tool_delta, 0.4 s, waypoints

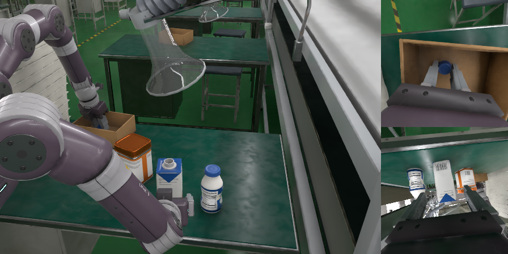R -57 536 614, -1 47 88, -100 0 -1, 90. L -349 630 1148, 12 96 26, 91 0 -41, 31. Camera 653, 0 48 88, 100 0 0

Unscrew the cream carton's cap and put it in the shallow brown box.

R500500500 L499500503500500500495
